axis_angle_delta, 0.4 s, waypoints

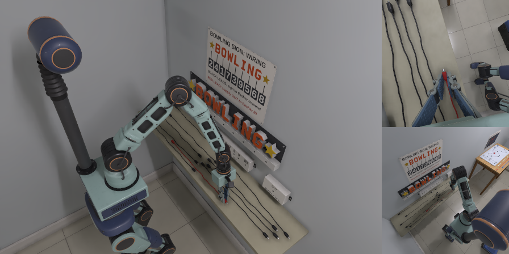R 419 -247 24, -1 -17 -98, -100 2 0, 11. Base. Camera -145 -784 1205, 41 60 -68, 83 -56 1

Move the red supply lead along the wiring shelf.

position: 0.1 -4.9 4.4; rotation: 0.37 0.44 0.82 0.6; gripper: 0.0
